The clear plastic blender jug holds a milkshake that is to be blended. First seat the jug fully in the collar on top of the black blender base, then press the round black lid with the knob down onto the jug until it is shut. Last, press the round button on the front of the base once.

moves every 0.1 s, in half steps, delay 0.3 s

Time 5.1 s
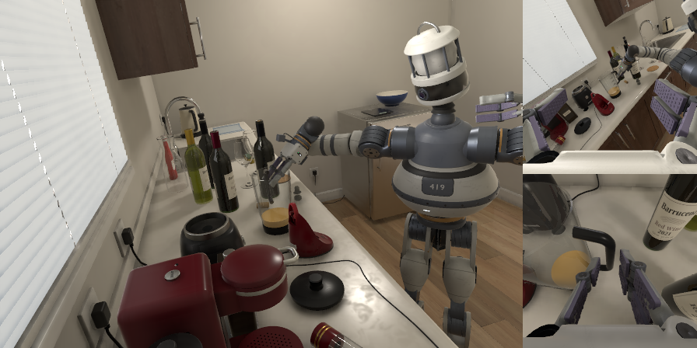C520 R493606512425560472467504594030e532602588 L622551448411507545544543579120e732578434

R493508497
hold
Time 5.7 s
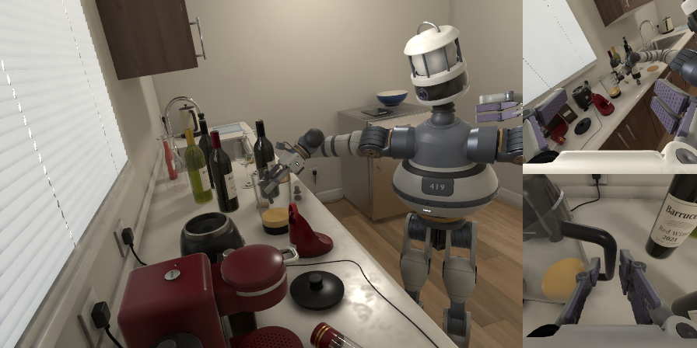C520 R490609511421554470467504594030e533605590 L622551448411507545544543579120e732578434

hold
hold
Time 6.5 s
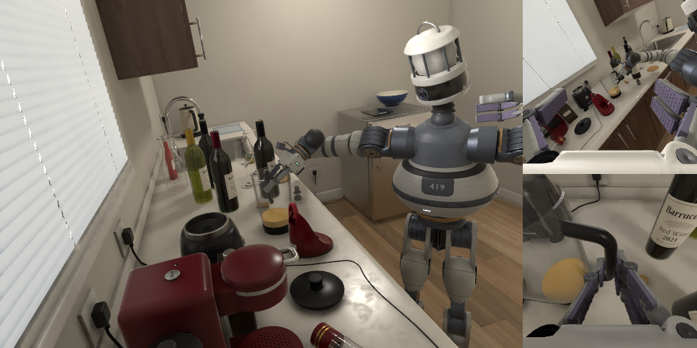C520 R490609511421554470467504594013e533605590 L622551448411507545544543579120e732578434

R501466498
R503472499
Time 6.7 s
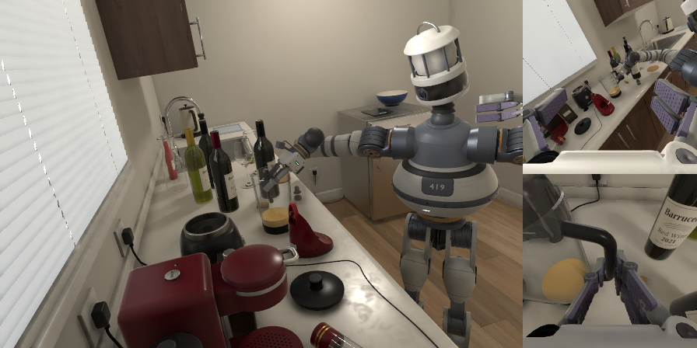C520 R489607511421554471467503594013e532604589 L622551448411507545544543579120e732578434

R502484501
hold
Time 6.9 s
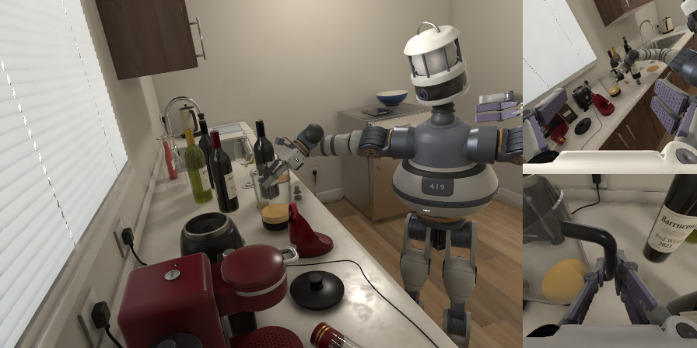C520 R489603511421554471467503594013e532602588 L622551448411507545544543579120e732578434

hold
hold
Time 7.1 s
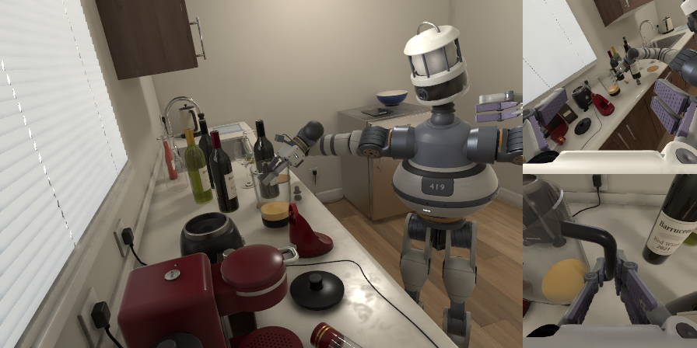C520 R490602511421554471467503594013e531601588 L622551448411507545544543579120e732578434

R499490497494500500500
R496482494
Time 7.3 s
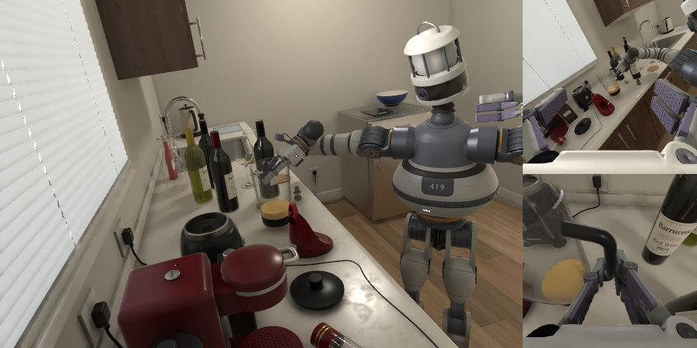C520 R490602511421554471467503594013e531601588 L622551448411507545544543579120e732578434

R489466489
R485452485
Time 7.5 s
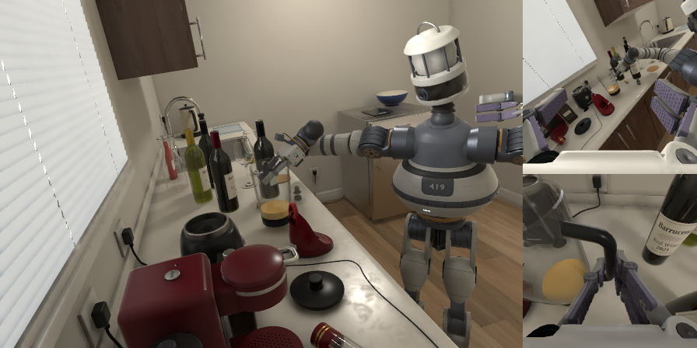C520 R489601511421554471467503594013e531601588 L622551448411507545544543579120e732578434

R477434477494502500500
R471422471
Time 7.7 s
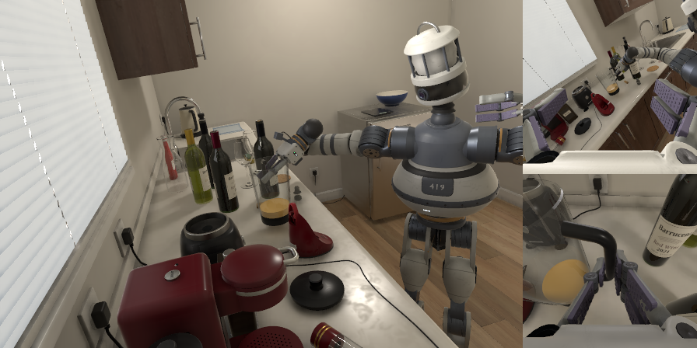C520 R488599510421554470467504594013e530599587 L622551448411507545544543579120e732578434

R467412460
R464406452495502502500
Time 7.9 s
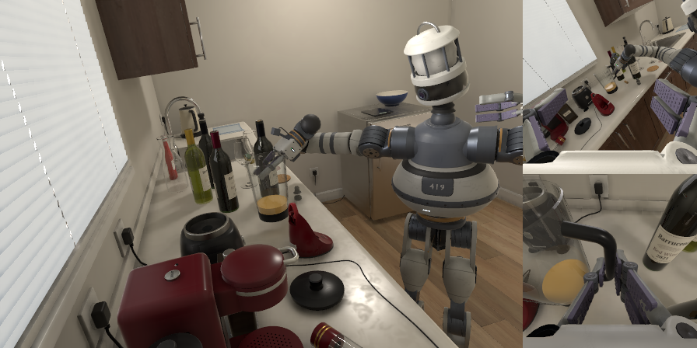C520 R486593508421554471468504594013e528594584 L622551448411507545544543579120e732578434

R463408443494502504500e486424440
R462410436e491428433
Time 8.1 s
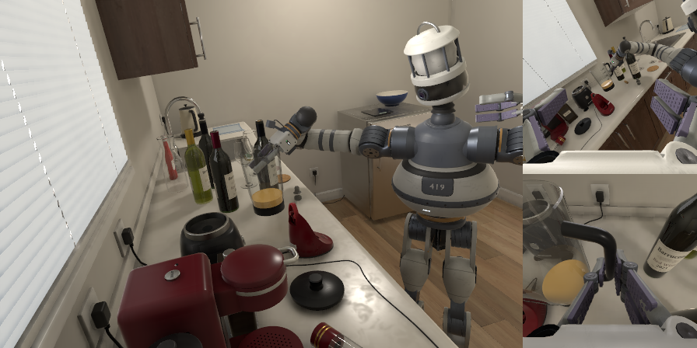C520 R482585504421555471468505595013e526587580 L622551448411507545544543579120e732578434

R462422430494502504500e495434429
R460426425e502434423
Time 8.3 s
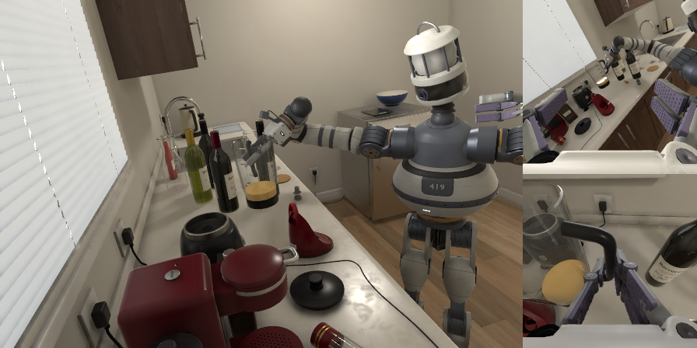C520 R478575499421555472469505595013e525578573 L622551448411507545544543579120e732578434

R454438418494502504500e507440416
R452450413
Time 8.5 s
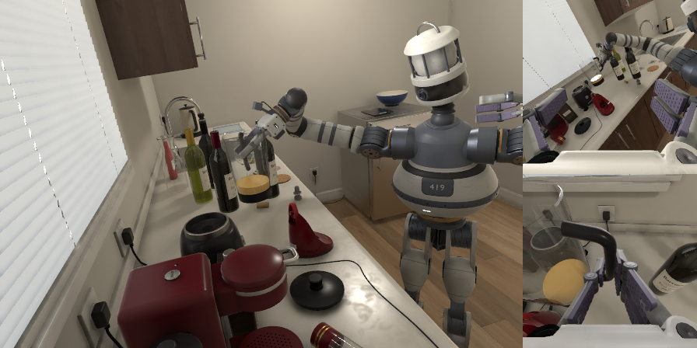C520 R474568492421554472470505595013e525571566 L622551448411507545544543579120e732578434

R446466410494502504500
R445478410
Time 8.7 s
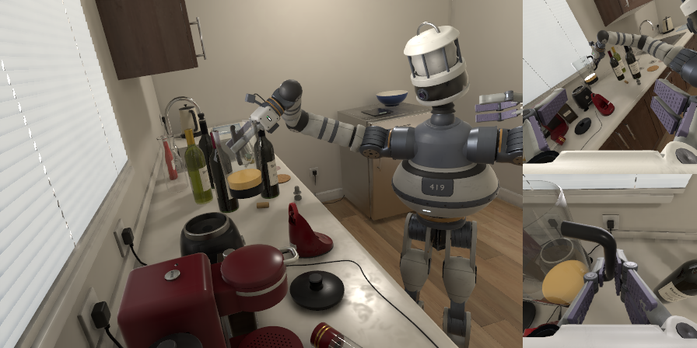C520 R470561484421554473471505595013e526565557 L622551448411507545544543579120e732578434

R442498417494502504500
R444512427
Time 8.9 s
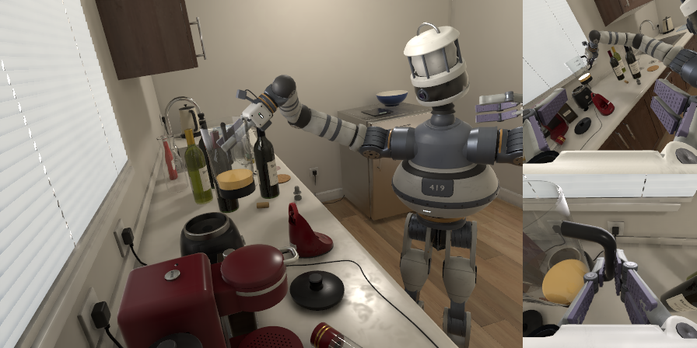C520 R464558475420554473471506596013e527560547 L622551448411507545544543579120e732578434

R450522444497502503500
R461520460
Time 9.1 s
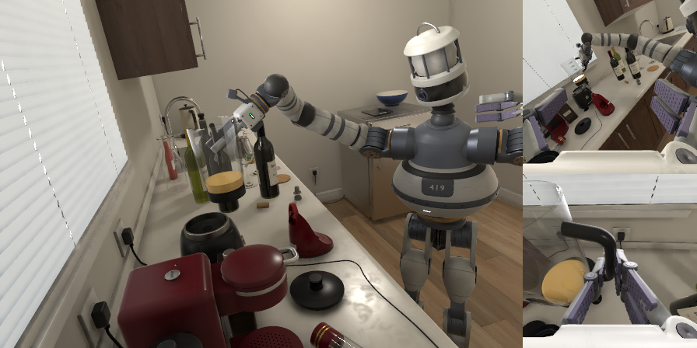C520 R458557466420554473472506596013e529558536 L622551448411507545544543579120e732578434

R472514473
R483508484
